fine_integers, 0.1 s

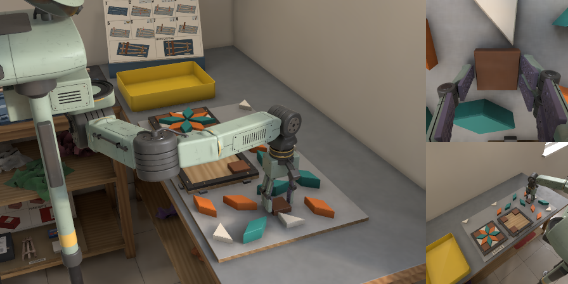R 665 -263 41, 0 0 -100, -100 0 0, 58. Base. Camera 88 -1290 886, 31 81 -49, 93 -36 -1
66494,-26272,4103,22163,-22213,-22,5833,0,0,0

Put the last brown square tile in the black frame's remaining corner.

66500,-26269,4135,22175,-22220,-9,5837,-11,3,0
